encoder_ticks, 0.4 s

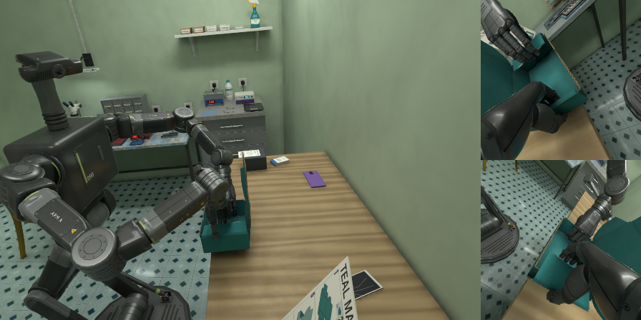R joints 69 31 -62 81 91 -85 -53, 496 -115 961, 2 -15 -99, -12 98 -16, 73, tips 15 1 124, 21 89 125, 4 89 125, -12 90 122, -27 92 108. L joints 84 36 -105 85 115 -41 -49, 486 85 873, 0 0 -100, -13 99 0, 4, tips 16 -40 122, 20 -59 124, 4 -59 123, -13 -60 120, -28 -59 109. Torso joints 331. Base. Camera 670 -815 1548, -10 89 -44, 99 7 -8
2835,2398,1344,2969,3082,1077,1449,73,15,1,124,21,89,125,4,89,125,-12,90,122,-27,92,108,3005,2454,848,3014,3354,1582,1490,4,16,-40,122,20,-59,124,4,-59,123,-13,-60,120,-28,-59,109,331,0,0,2048

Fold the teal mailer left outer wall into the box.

2839,2398,1345,2971,3084,1071,1454,70,15,4,124,21,89,125,4,90,125,-12,90,122,-27,91,109,3005,2453,846,3015,3351,1582,1493,0,20,-71,105,20,-39,116,5,-50,119,-12,-59,120,-27,-57,108,331,0,0,2048
